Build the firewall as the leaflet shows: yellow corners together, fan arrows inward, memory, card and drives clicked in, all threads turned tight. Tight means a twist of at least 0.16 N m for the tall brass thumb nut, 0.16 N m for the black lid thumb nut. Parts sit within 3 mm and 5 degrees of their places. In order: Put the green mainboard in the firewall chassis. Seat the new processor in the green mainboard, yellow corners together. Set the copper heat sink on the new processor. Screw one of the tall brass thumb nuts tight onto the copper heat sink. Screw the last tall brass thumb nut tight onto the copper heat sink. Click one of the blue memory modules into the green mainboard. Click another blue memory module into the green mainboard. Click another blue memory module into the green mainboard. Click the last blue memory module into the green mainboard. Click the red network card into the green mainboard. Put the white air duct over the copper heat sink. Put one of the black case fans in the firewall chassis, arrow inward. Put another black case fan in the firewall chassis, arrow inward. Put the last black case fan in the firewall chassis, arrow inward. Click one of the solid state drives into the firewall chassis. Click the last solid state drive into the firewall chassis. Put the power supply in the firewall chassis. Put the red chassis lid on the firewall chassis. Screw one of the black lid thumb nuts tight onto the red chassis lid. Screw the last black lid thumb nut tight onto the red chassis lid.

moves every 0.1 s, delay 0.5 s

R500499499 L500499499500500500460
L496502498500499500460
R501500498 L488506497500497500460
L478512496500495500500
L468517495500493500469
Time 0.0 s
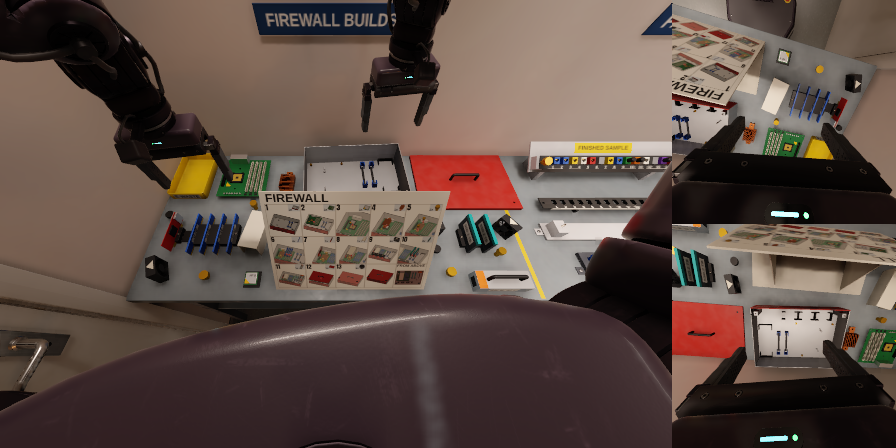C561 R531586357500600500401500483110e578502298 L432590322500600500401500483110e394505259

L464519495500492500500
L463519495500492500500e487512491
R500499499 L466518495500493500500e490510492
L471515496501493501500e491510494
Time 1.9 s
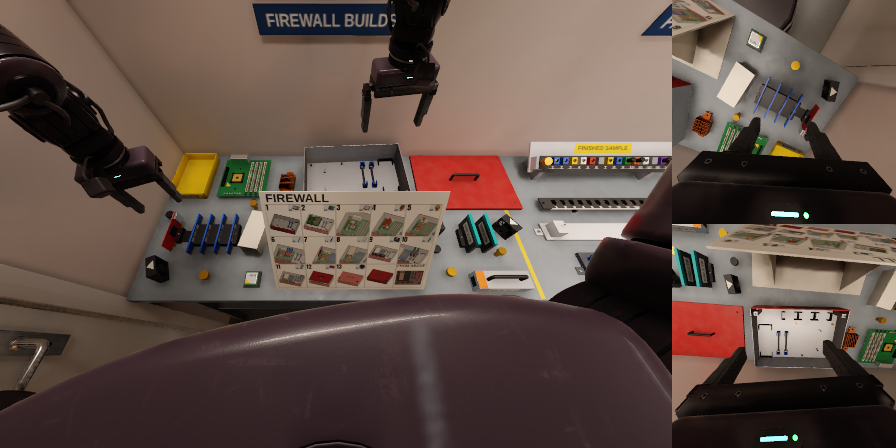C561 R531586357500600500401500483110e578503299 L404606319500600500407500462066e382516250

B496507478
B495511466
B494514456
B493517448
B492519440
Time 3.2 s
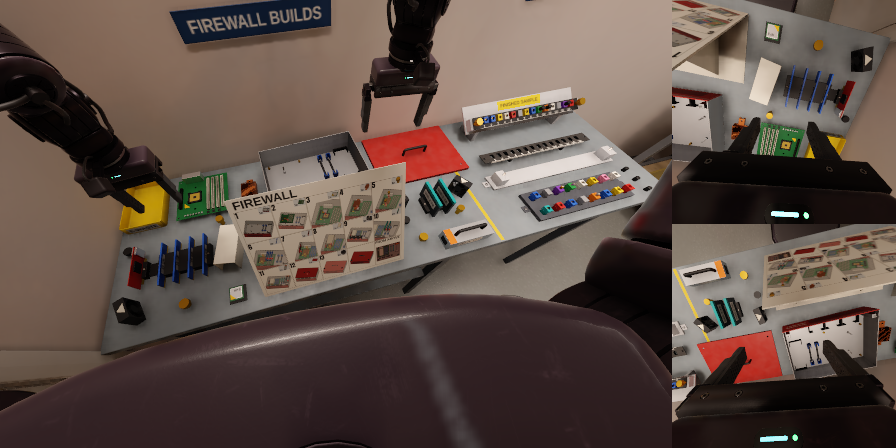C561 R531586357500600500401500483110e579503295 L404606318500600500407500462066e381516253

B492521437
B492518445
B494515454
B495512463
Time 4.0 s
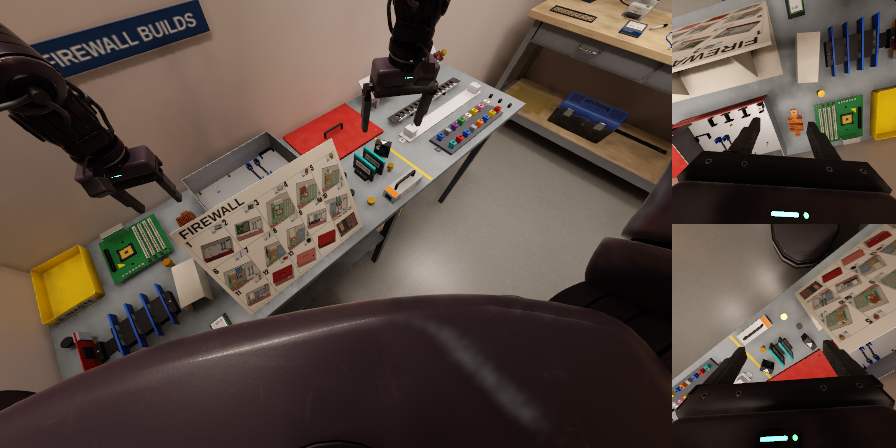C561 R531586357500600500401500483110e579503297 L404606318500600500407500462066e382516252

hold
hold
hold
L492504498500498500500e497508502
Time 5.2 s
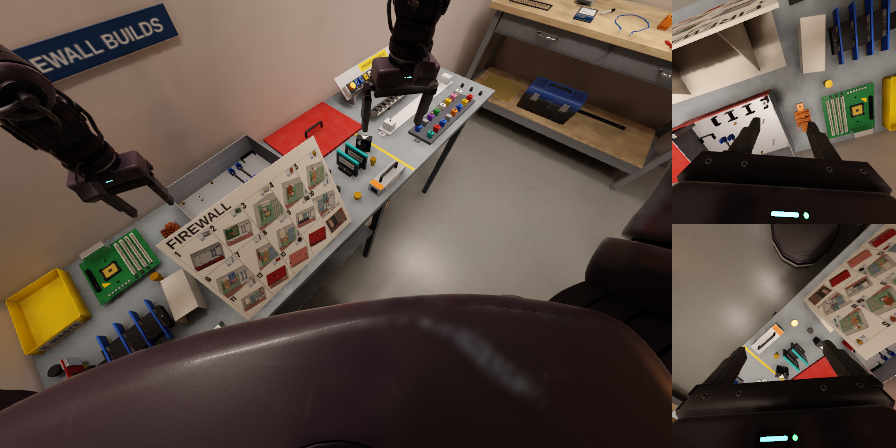C561 R531586357500600500401500483110e578502299 L394611317500600500411500455066e377524247

L457523495500490501500e499516507
L457523495500491500500e501513510
L460524496501491500500e502516513
L469527497501493501500e503519515
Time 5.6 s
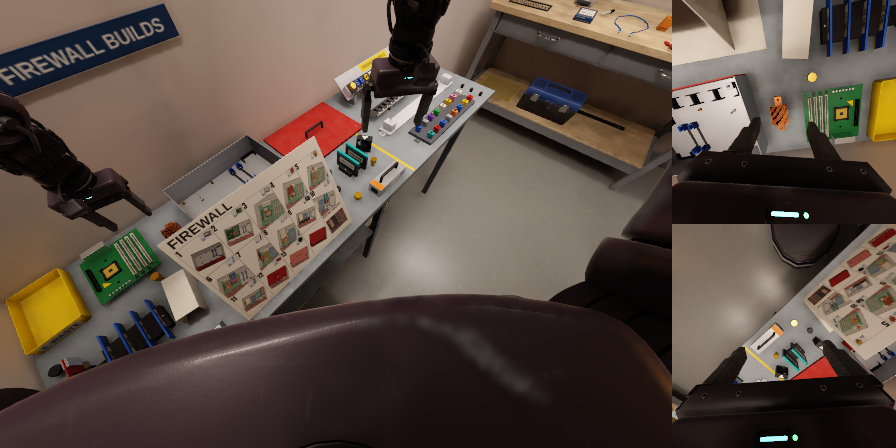C561 R531586357500600500401500483110e579502299 L374622316500600500418500443066e374533244

L480531497500496501500e503519515
L492532498500498501500e503518514
L499529499
L502520500
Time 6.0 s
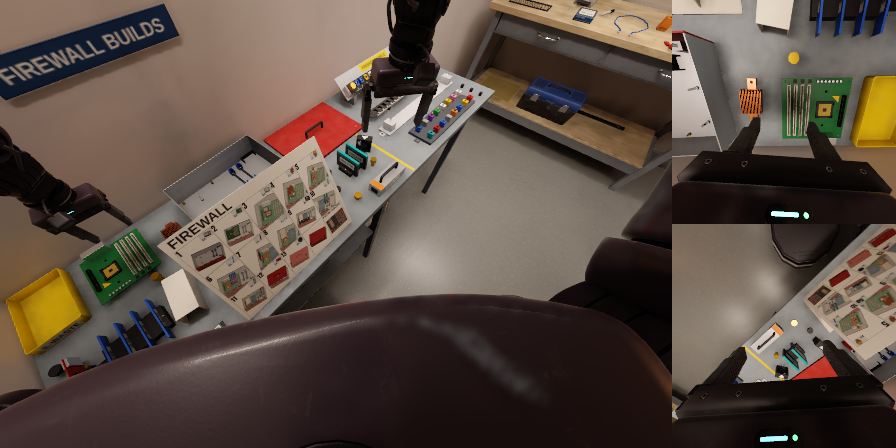C561 R531586357500600500401500483110e579503299 L354633314501600500428500431066e374540247

L502511499
L502504498
hold
L501499499
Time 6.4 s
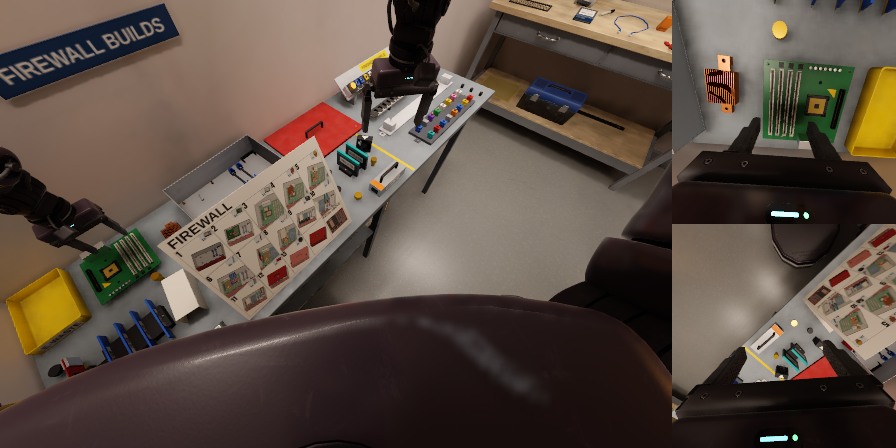C561 R532586357500600500401500483110e579503299 L347646313500600499432500427066e375546250

hold
hold
hold
hold
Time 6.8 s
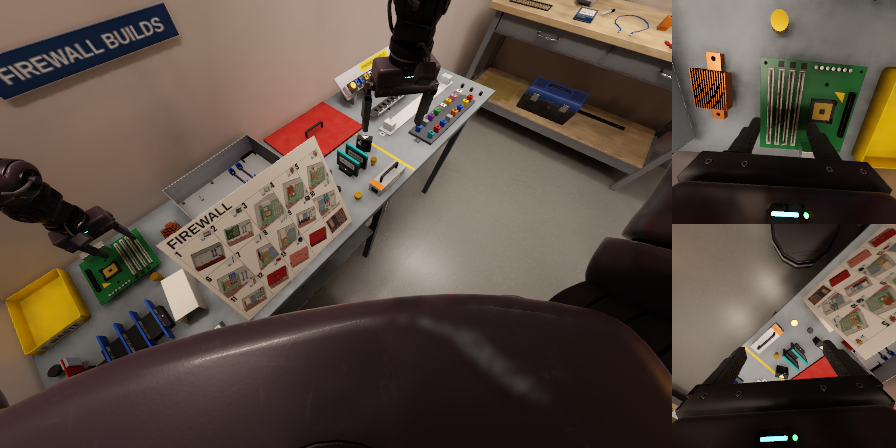C561 R532586357500600500401500483110e579502298 L347652313500600500432500427066e375549252

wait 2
L502506499
L503513500
L502516499
L501515500
L501515499
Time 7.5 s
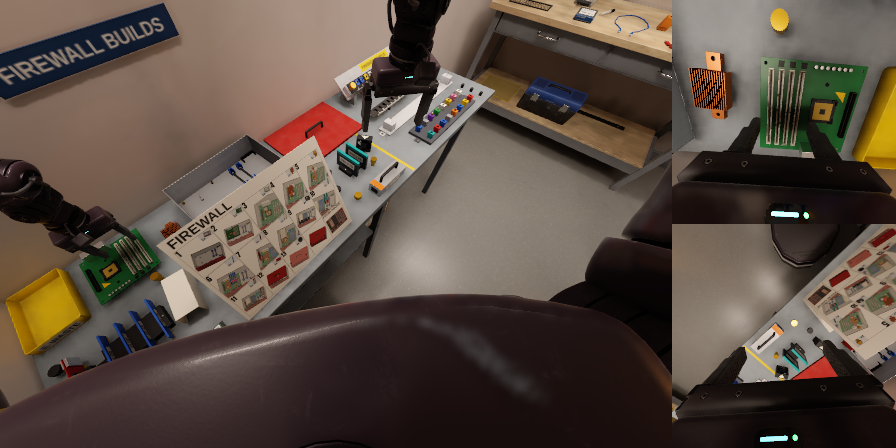C561 R531586357500600500401500483110e579502299 L347652313500600500432500427066e375549252

L501514499
L502508498
hold
hold
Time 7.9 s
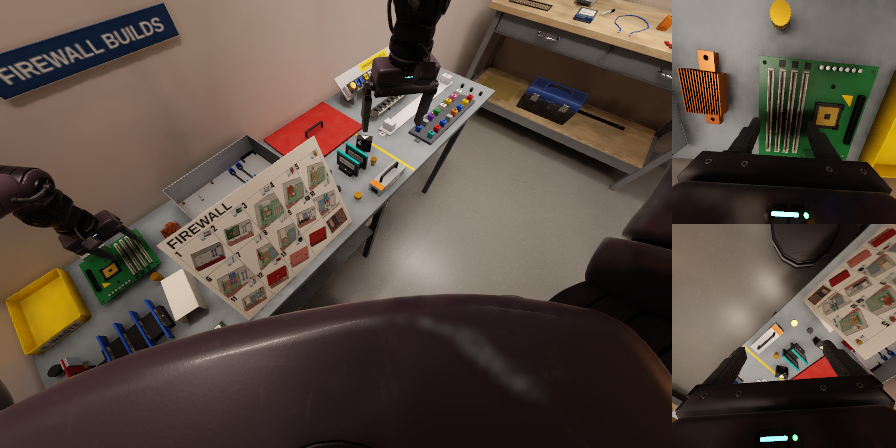C561 R531586357500600500401500483110e579502298 L347659313500600500432500427066e376552255

L501499499501500500478
L501499499
hold
hold
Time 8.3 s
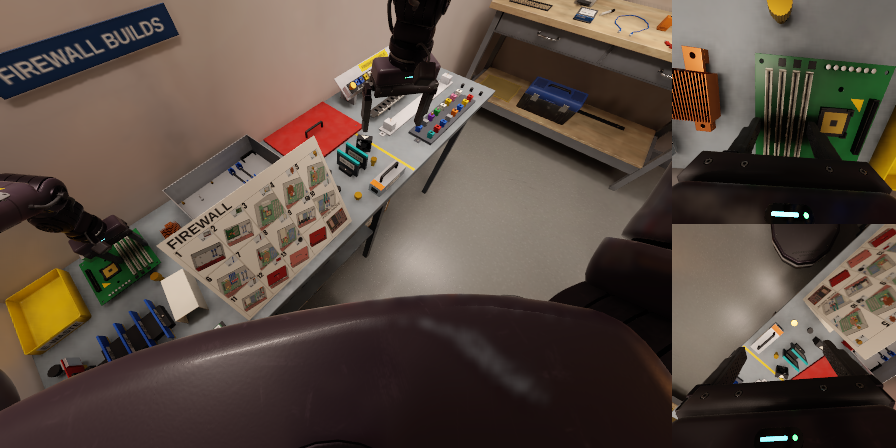C561 R531586357500600500401500483110e579502298 L347664313500600500432500427066e377554256

hold
hold
hold
hold
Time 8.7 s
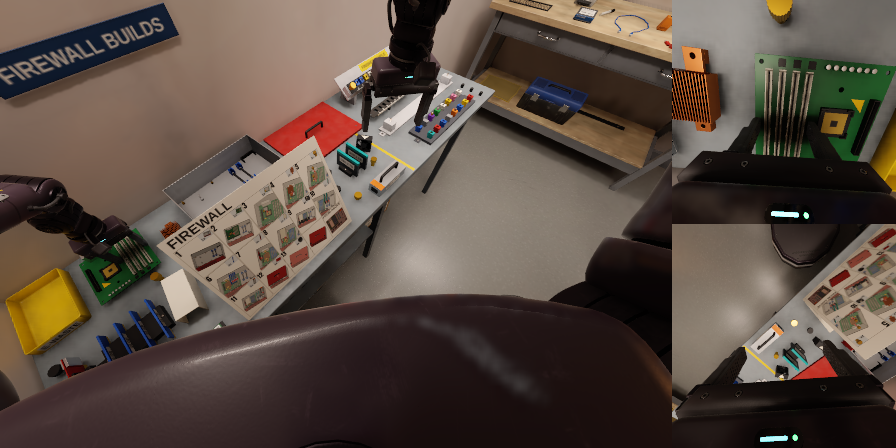C561 R531586357500600500401500483110e579502299 L347664314500600501432500427066e377554255

hold
hold
L501497499
L501490499
L501481499
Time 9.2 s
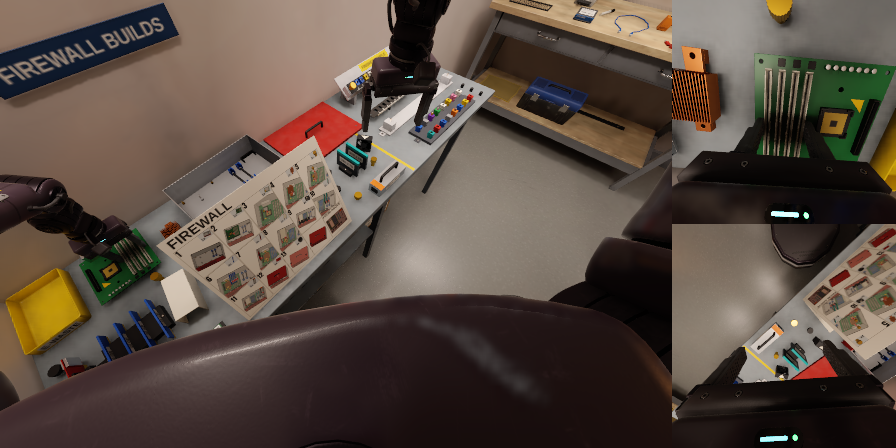C561 R531586357500600500401500483110e579502299 L347664314500600501432500427056e377554255

L502471499
L502462498
L502459499e498482495
L502461499
L503466498499499500500
L503472496499498500500
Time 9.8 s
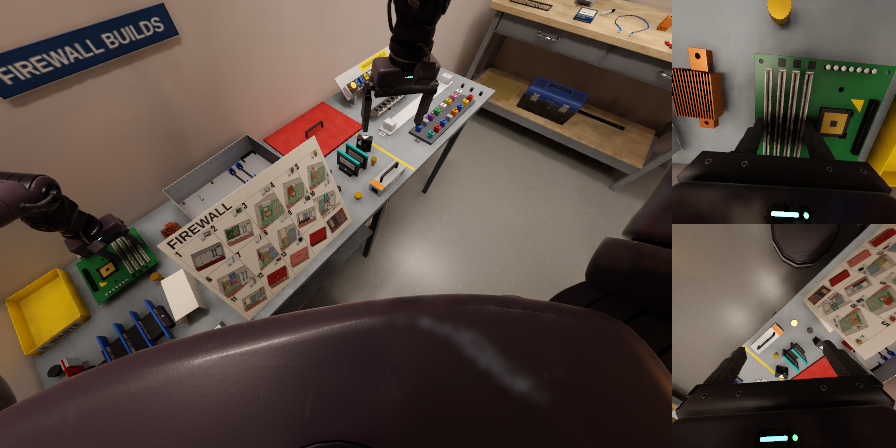C561 R532586357500600500401500483110e579502298 L347659313500600501432501427055e376551252

L506482496500497500500
L507492495500496501500
L505497496500497501500
hold
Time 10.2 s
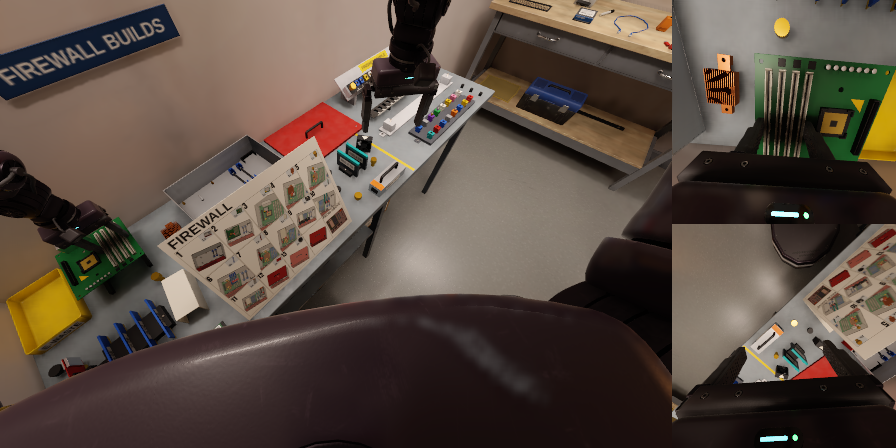C561 R532586357500600500401500483110e579503299 L347643313500600501432501427055e374545248

hold
hold
L502498498 B502498500
B506492500
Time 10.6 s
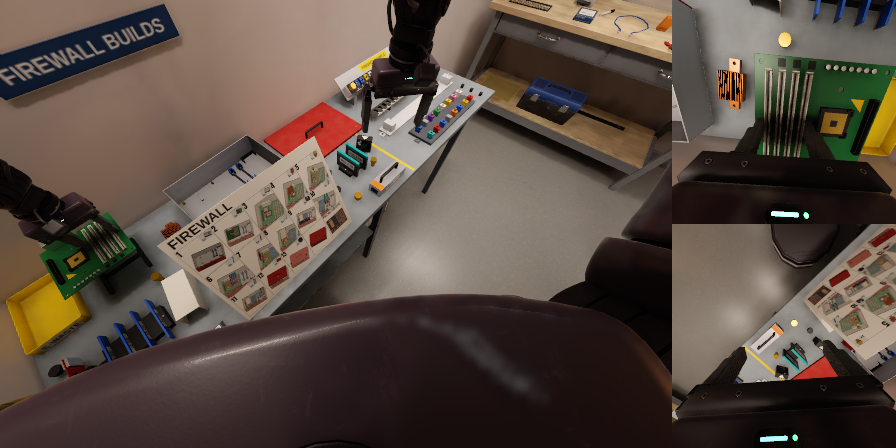C561 R532586357500600500401500483110e579503299 L349637312500600500435500424055e373544245

B513483500
B521474500
L505497503 B527466500
B532459500
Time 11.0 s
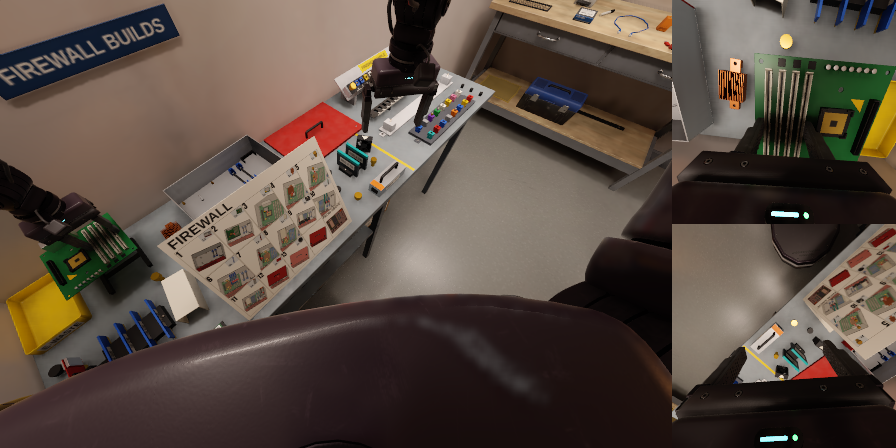C561 R532586357500600500401500483110e579503299 L349637312500600501436501423055e373544245

L502498500499500501500 B536454500
B539452500
B540450500
B540450500
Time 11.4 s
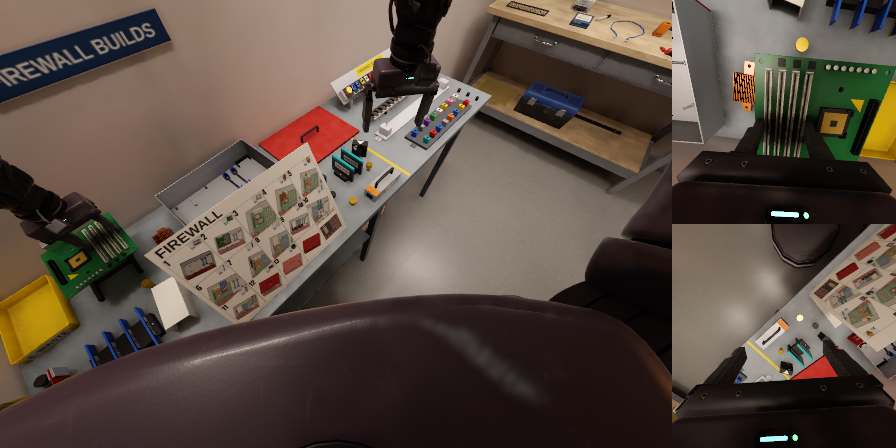C561 R533586358500600500401500483110e580503300 L350637313500600501436501423055e374544247

B539451500
B537454500
B533458500
B528464500
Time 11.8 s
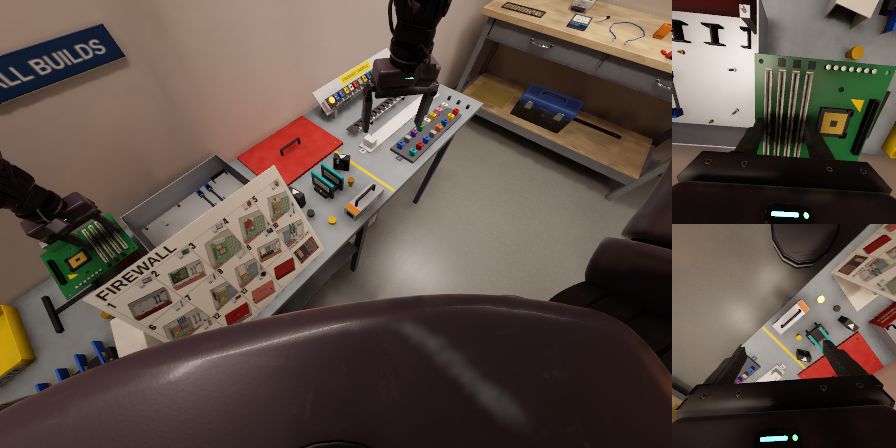C561 R532586357500600500401500483110e579503299 L349637312500600500436500423055e373544245

B523471500
B517479500
B510487500
hold
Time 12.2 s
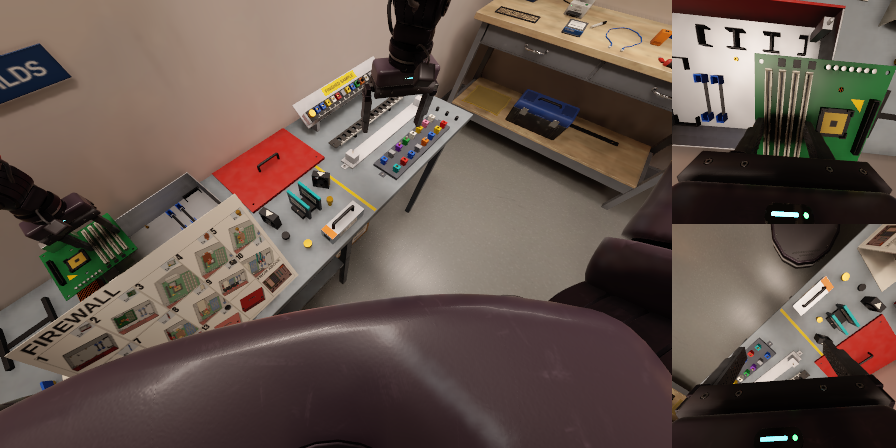C561 R531586357500600500401500483110e578503298 L349637311500600500436500423055e372544244

hold
L501504498 B500500500
L504511500
L505520503
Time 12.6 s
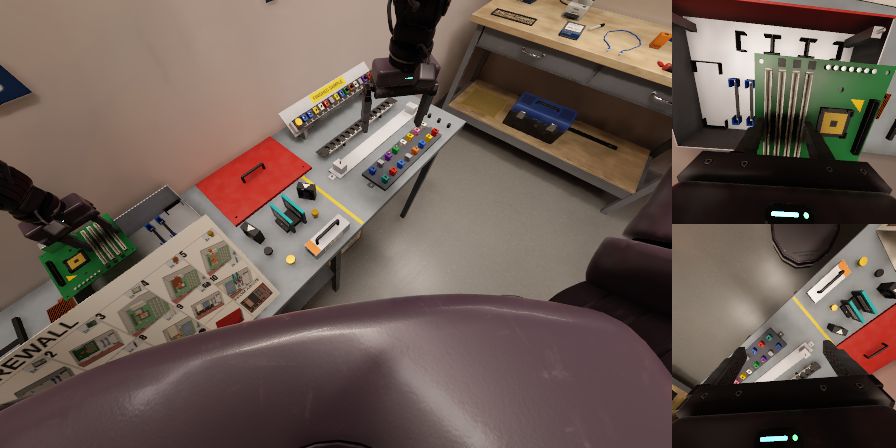C561 R531586357500600500401500483110e578502297 L349637311500600500436500423055e372544243

L504526503
L502527500
L501523497
L501516497
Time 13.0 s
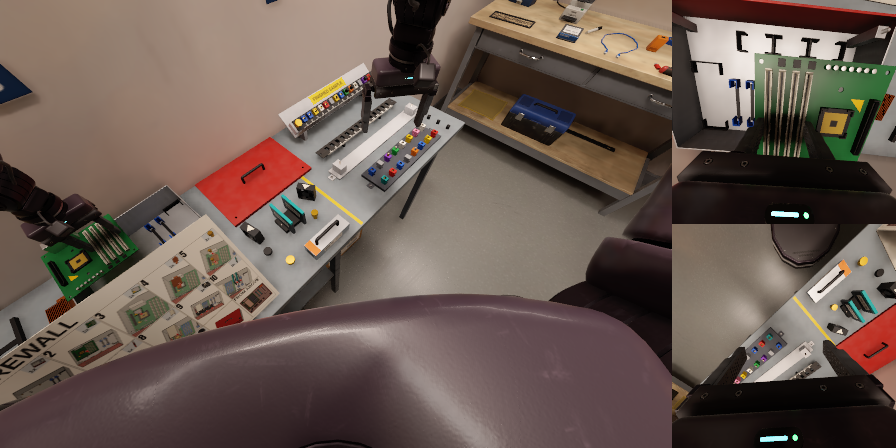C561 R532586357500600500401500483110e580503299 L350640312500600500436500423055e374545246

L501508498
L501502499
hold
hold
